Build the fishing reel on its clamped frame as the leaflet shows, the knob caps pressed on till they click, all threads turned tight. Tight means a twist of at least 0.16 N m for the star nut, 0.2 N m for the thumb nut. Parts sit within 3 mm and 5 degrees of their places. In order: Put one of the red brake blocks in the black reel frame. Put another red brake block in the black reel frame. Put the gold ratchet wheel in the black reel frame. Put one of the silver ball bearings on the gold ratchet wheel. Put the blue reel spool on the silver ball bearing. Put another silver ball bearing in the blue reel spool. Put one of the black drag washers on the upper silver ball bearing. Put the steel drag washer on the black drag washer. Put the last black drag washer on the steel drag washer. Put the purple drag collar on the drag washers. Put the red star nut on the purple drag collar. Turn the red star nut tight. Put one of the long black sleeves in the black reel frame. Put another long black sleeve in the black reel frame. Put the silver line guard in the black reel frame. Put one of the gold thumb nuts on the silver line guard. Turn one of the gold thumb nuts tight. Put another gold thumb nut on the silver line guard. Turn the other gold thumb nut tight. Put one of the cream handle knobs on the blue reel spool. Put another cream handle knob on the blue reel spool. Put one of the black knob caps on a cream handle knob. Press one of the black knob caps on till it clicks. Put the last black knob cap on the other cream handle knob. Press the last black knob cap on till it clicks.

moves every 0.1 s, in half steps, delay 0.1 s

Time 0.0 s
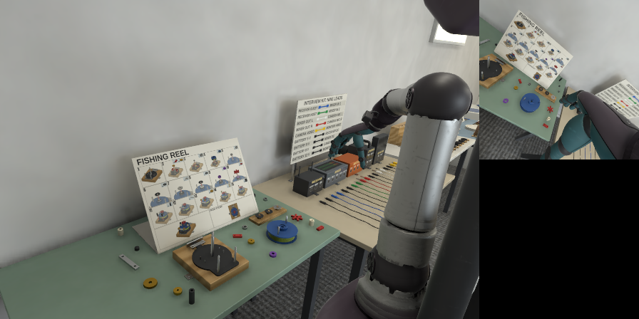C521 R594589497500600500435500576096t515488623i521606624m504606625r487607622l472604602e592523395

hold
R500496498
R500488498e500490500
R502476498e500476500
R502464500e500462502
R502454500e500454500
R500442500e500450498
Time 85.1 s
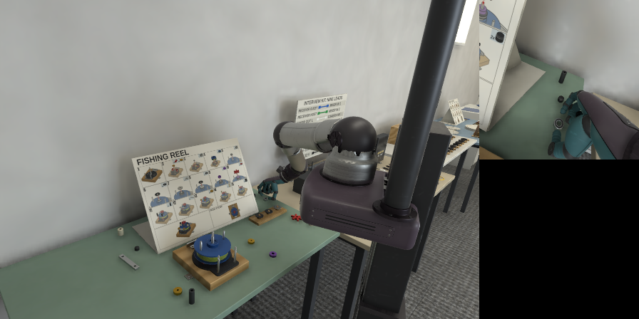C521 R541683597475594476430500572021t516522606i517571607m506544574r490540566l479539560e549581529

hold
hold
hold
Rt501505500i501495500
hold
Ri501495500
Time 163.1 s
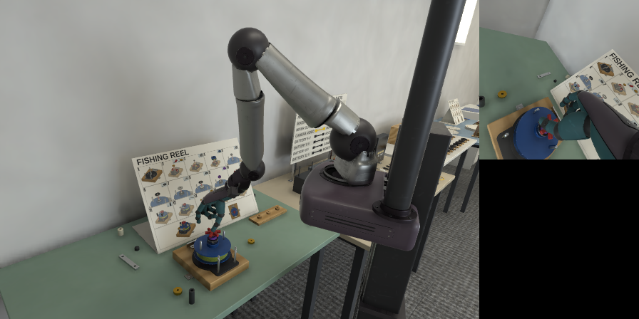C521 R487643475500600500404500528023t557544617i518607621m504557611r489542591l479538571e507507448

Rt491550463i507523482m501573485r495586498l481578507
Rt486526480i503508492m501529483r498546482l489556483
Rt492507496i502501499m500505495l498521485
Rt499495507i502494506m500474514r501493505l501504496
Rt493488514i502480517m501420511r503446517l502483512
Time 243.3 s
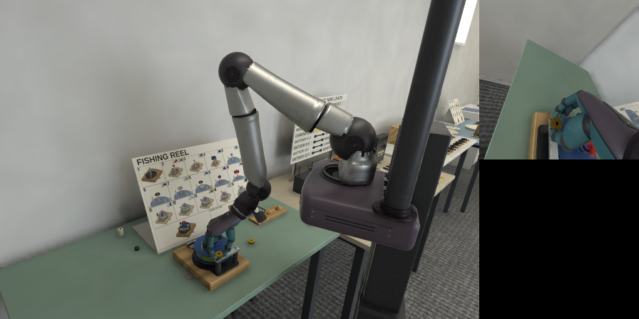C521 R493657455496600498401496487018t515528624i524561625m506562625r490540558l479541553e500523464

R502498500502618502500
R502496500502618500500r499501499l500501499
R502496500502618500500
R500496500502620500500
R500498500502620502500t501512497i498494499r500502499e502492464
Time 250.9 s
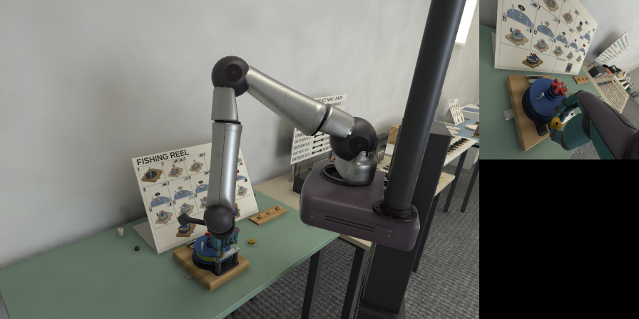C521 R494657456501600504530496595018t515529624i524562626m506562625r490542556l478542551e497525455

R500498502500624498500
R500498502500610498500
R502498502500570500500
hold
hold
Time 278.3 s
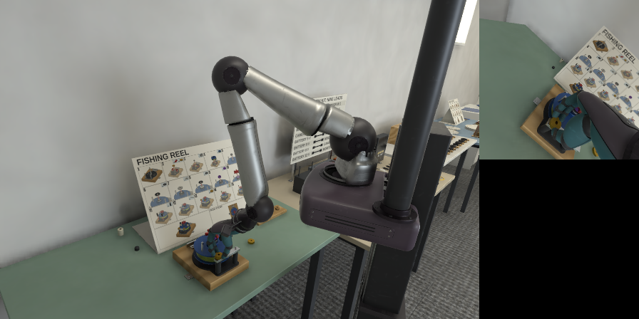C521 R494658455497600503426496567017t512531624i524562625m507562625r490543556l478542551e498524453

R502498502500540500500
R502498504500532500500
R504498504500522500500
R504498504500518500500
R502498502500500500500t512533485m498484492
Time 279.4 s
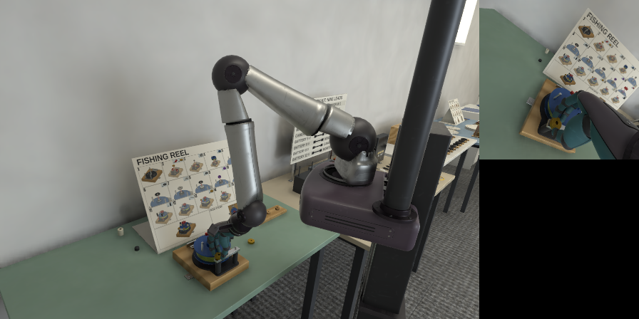C521 R494658455498600503441496580016t512531624i524562625m505562625r490543556l478542551e498523451

R506498506500518500500
R504498506500524500500t513533485i497482493m501485493
R504498506500526500500
R504498504500526500500
R502498504500526502500
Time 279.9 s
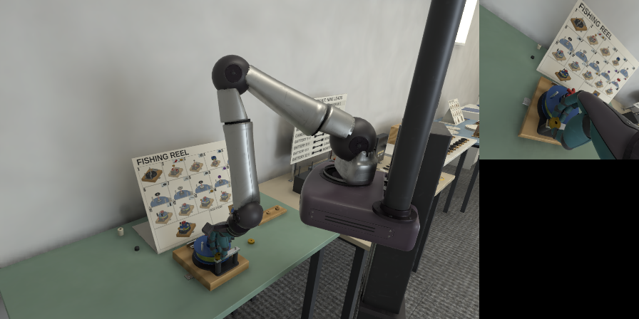C521 R494658456498600503454496589015t512531624i526562625m506562625r490543556l478542551e498523451

R502498504500526500500t513533484i494481492
R502498504500526500500
R502498504500526500500
R502498504502526500500
R498498502500526502500t513534484m499489495
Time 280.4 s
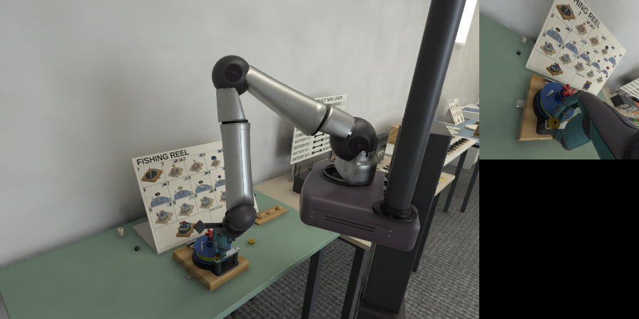C521 R495658456499600504470496595015t513531624i524563625m507559624r490543556l478542551e498523452

R498498502500526500500
hold
R498498502500510500500
hold
hold
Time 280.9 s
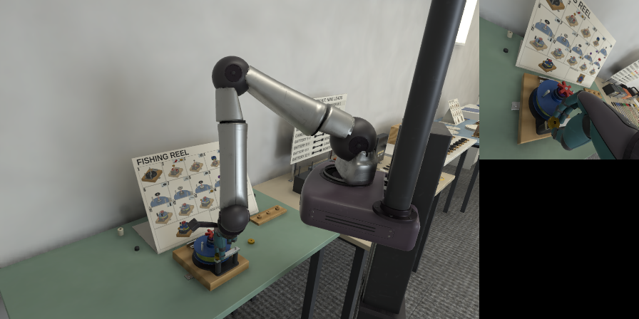C521 R495658456500600504483496599015t512531624i524563625m506558624r490543556l478542551e498524453

hold
R496498502500510502500m499491496
R494498502500518502500
R492498502500524502500
R494498502500526502500t516534483i497479491m501493497
R494498502500526502500
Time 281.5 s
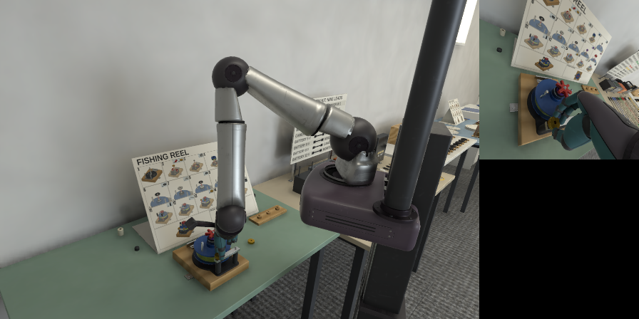C521 R494658456500600504494496600014t511532623i524563625m505558623r490543556l478542551e498524454

R494498502500526502500
R492498504500526500500
R492498504500526500500t518533484i494479491m499491496
R492498504500526502500
R494498504500526502500t520533484i494478491
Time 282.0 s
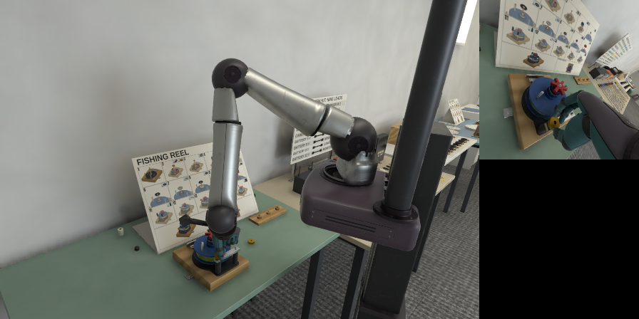C521 R495658456501600504513496599012t509533623i526562625m506557624r490543556l478542551e497526457

R490496504500526502500m500495498
R490496504500526502500
R488498506500518502500i493477489m500498499
R488498506
hold
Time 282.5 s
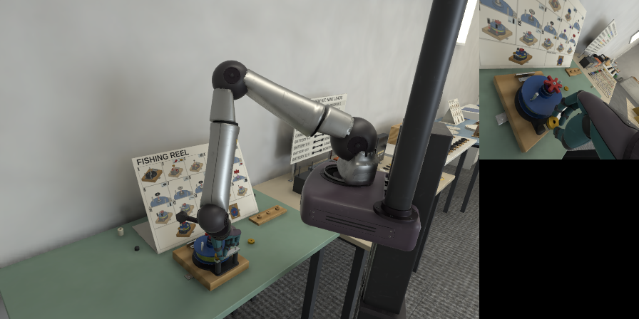C521 R495658455502600504529496595008t510535622i518562625m505554622r490543556l478542551e497527459

Rt508528487i505484494m500494496
hold
R498500502500500500500
Rt509525489i500481494m500495499
hold
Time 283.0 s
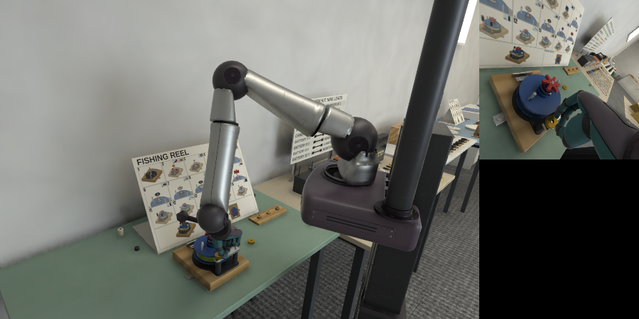C521 R496658455503600504531495595000t509542620i522561624m505551620r490543556l478542551e497527459

Rt508523489m500492497
Rt508522489i498482493m500490495
R492502498i498482493m500489495
hold
R500500500500500500500
hold
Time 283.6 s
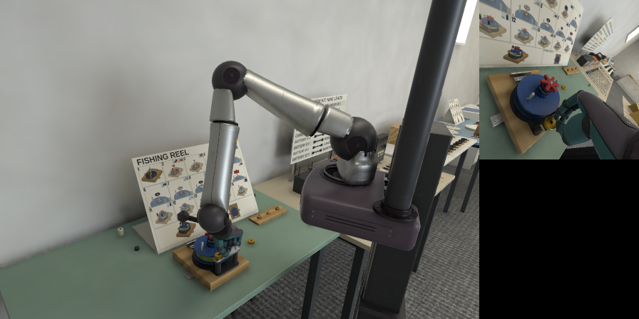C521 R497658456503600504531495595000t511546620i521557625m505554622r490543556l478542551e497527460

Rt507519489m499489495
hold
Rt505515490
R502498500500500500500i499485494m501492496
Rt504512492
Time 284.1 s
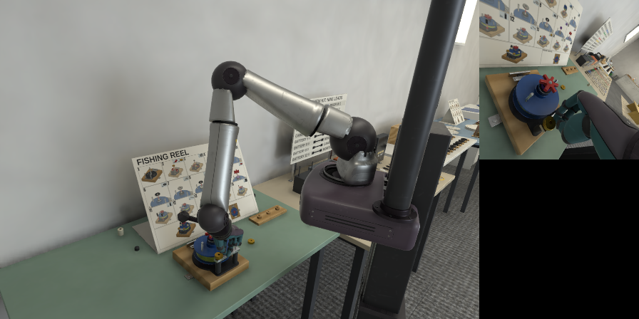C521 R497658456504600504532494595000t515552617i521556625m503550622r490543556l478542551e497527460

Ri499485494
hold
Rt503511492i498486494m502497498
R488498498500498504500t502503497i498492497m502501500r500499501l501500501
R472498498498496506500t500485503i500504500m502513503r500500504l501498503
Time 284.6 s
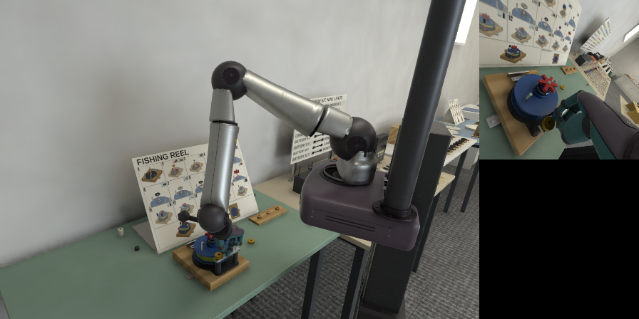C521 R498658456505600505532494594000t516553616i525555625m505546620r490543556l478542551e497527460

R470492500498496508500t498471507i500514502m501521505r500497507l501498507
R474486500t498469507i501515501m501522505r500499505l501498507
R492484500t499472506i500511500m501514503
R496484496t500474506i500504500m500506501r500500502l500500502
R502486500t500491503i499500500r500500502l500500501
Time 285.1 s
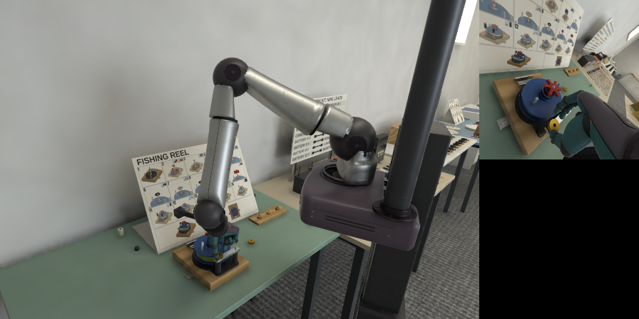C521 R494655456501600504531496595039t515518623i525572626m506571625r490541563l479539559e498525460

Rt500502501r500500502
Rt500507500r500500502
Rm500499500
Rt500503500r500499501
Rt500502500i500498500m500498500
Rt500505500i499495499m500497499
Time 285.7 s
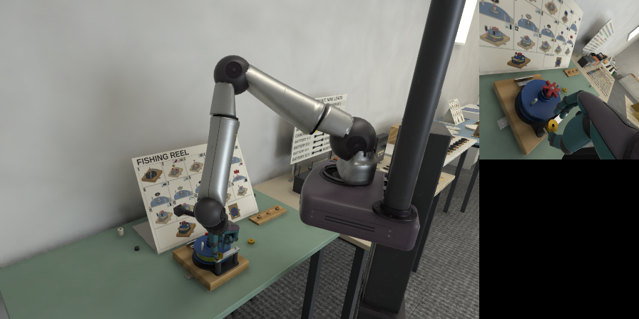C521 R493654456501600504531496595034t515522624i524571626m506570626r490540566l479539559e498524460

R502500502500496500500t500501500i500498499m500499500
R504500502500466500500t500501500
R504498502500428500500
R504498500500398500500
R504498500500386500500
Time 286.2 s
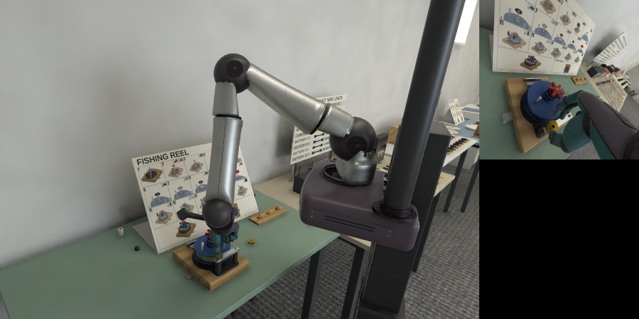C521 R493654456500600504505496600030t515524624i524569625m506569625r490540566l479539559e499522458

R504498500500382500500
R506498500500382500500
R506498500500382502500e500502516
R506500500500382502500
R504500500498384502500
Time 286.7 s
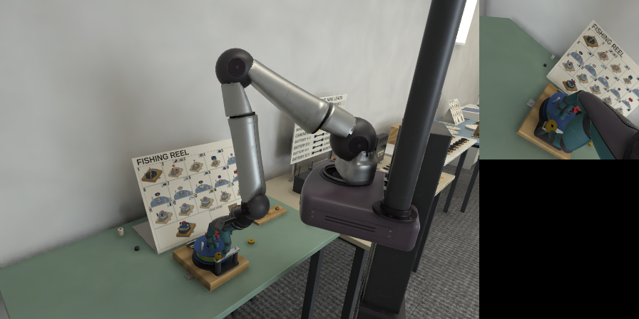C521 R493654456497600503419495559030t515524624i524569625m506569625r490540566l479539559e500520455

R504500500498386500500
R506504500498414500500
R506510502498452500500
R504518502
R502520502
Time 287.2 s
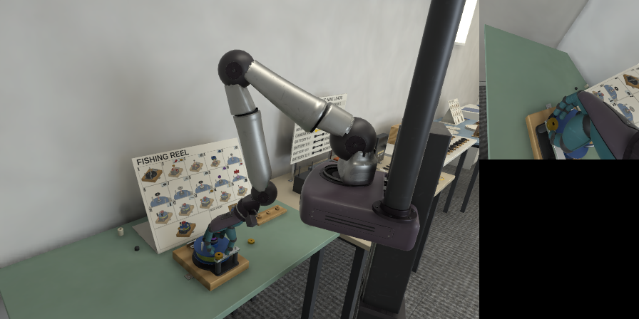C521 R494656456496600500400496506030t515524624i524569625m506569625r490540566l479539559e500521464

R502516502500500502500
hold
hold
hold
R502498500t500504500i500496500m500495500
R502498498
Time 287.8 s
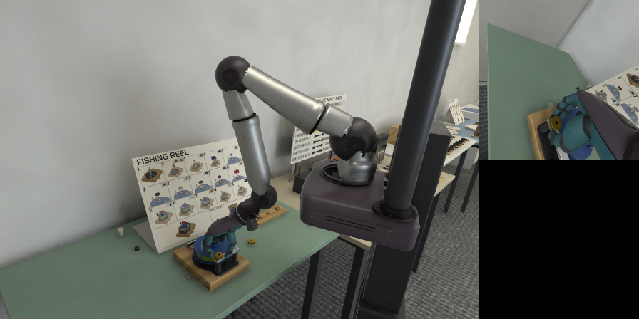C521 R494658456496600500400496506030t515524624i524569625m506569625r490540566l479539559e499524465

Rt500504500i500496500m500495500
Rt500504500i500496500m500495500
R502498500500502500500i500496500m500494500
Rt500501500i499500500m500499499
Rt501514496i499495498m500494496r500500498l500500499
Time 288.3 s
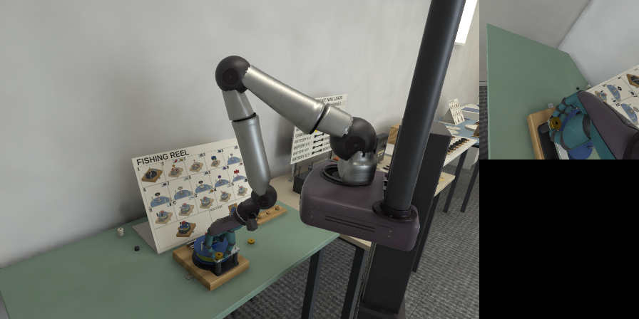C521 R493658456496600500400496507020t515528625i524563626m506562626r490540566l479539559e499524464

Rt502526490i498489496m500488494r500500497l501500497
Rt504534485i498484494m499483492r500500497
R502498502500502500500t503532486r500500497l501501497
R502498500500512500500t503532486i497483494m499483492r500500497
R502498502500524500500r500500497l500500498
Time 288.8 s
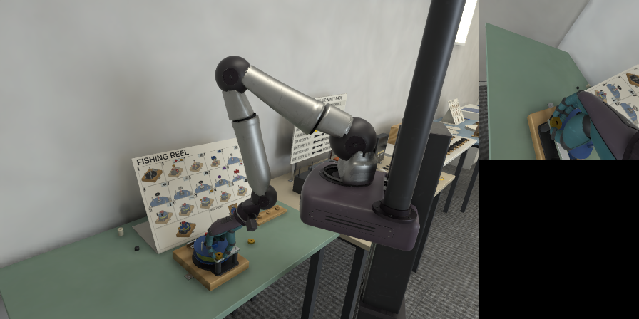C521 R494658456496600500400496508017t516531624i524563625m505562625r490540563l479539556e499524464

R502498502500532502500t503529488i498485495m500485493r500500497l500500498
R502498502500536502500t503523492i499489496m501488495l500500498
R502498502500536500500t504526490i498488496m500487494r500501497l500501498
R502498502500534500500t506530488i497486495m500484493l500501498
R502498502500522500500t507533486i497485495m499482492
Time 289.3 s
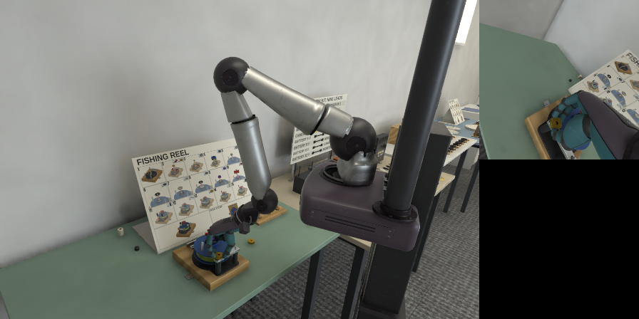C521 R494658455496600501405496529017t513531624i525562625m506562625r490540558l479540553e498525461

R504498502500512500500t509533486r499501499l500501499
Rm499482491
R502498502500500500500i496486494r500502499
hold
Rt511533485
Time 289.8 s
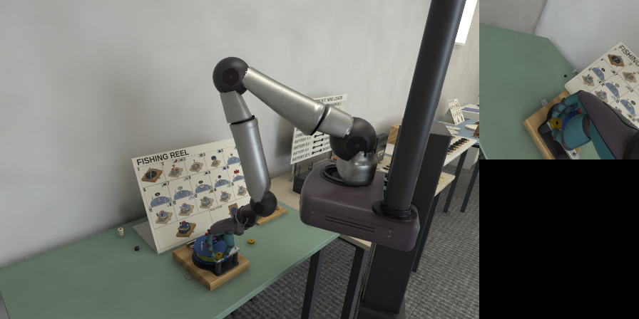C521 R494658455496600501408496538016t511531624i524561625m507563626r490542556l478541551e498525459

hold
hold
R504498502500510500500
R506498502500518500500t512533485
R506498502500524500500
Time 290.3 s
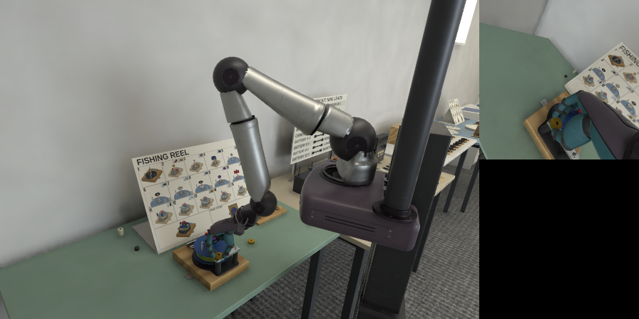C521 R494658455496600501409496540017t512531624i524562625m507563626r490543556l478541551e498525458

R506498502500524500500
R504498502500526500500
R504498502500526500500
R504498502500526500500
R504498502500526500500
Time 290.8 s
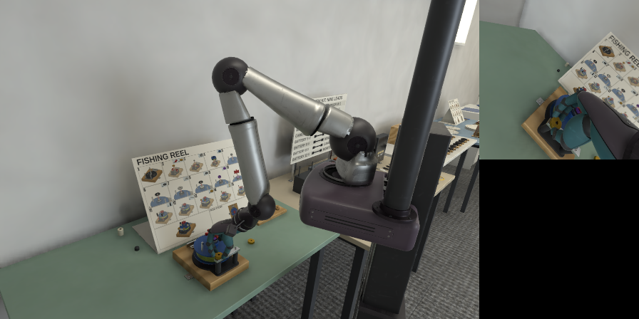C521 R494658455496600502418496556017t514531624i524562625m507563626r490543556l478541551e498524456

R504498502500526500500
R504498502500526500500
R504498502500526500500t512533485i497484494m498481491
R504498502500526500500
R504498502500522500500
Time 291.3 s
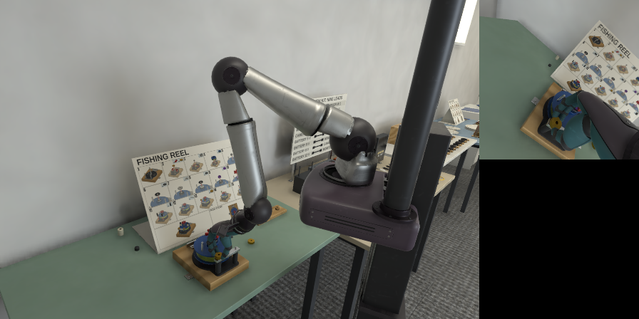C521 R494658455497600503428496569017t513531624i525562625m507563626r490543556l478541551e498524454

R504498502500516500500
R504498502500512500500t513533485i495483493
R504498502500510500500
R504498502500510500500
R500498498t512533485i497481493m499487494
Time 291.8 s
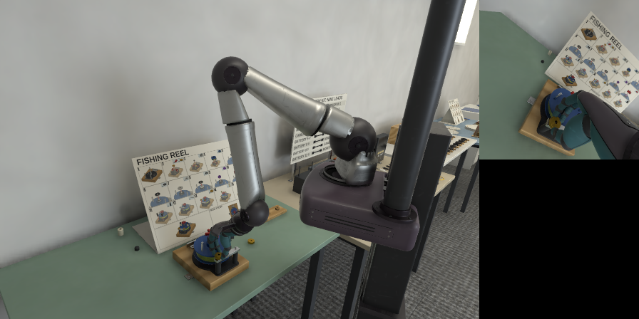C521 R494658456497600503437496578015t515531624i523564625m506558624r490543556l478541551e498524453

R500498498500506500500
hold
R498498498i497479492m501491495
hold
hold
